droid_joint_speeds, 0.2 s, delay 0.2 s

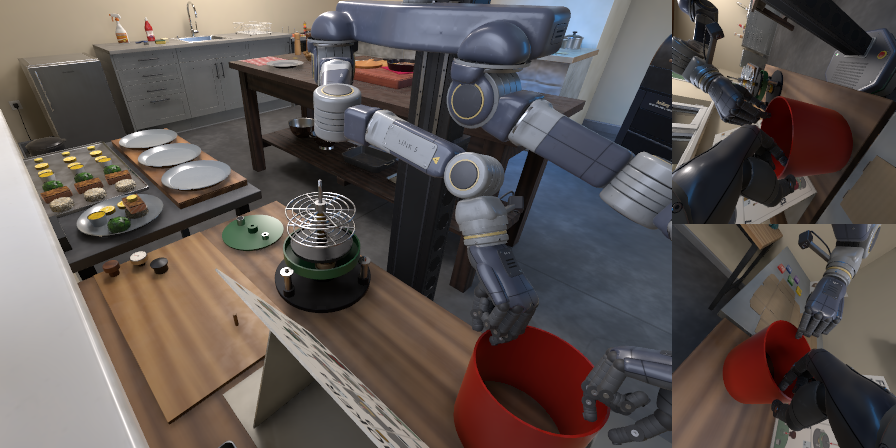R joints -53 84 -90 32 66 -50 10, 336 424 149, 25 -5 -97, 18 98 0, 6, tips 15 31 124, 16 61 125, 7 44 74, -10 40 66, -22 39 59. L joints 87 75 -71 41 109 -108 -152, 358 587 148, 49 -9 -87, 18 98 0, 5, tips 15 -33 123, 16 -62 124, 7 -43 73, -10 -40 65, -22 -39 59. Torso joints 595. Base. Camera 741 526 582, -56 -61 -56, -74 67 0

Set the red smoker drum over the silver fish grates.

[0.00, -0.02, 0.00, -0.01, -0.01, 0.02, -0.01, 0.95, -0.002, -0.049, 0.021, -0.007, 0.061, 0.021, -0.005, 0.000, 0.007, 0.000, 0.000, 0.010, -0.002, 0.001, 0.006, -0.02, -0.01, 0.00, -0.03, -0.01, 0.02, -0.01, 1.00, 0.003, -0.041, -0.014, 0.006, 0.037, -0.011, 0.000, 0.000, -0.006, 0.000, -0.005, -0.005, 0.002, 0.000, -0.006, 0.000, 0.000, 0.000, 0.00]
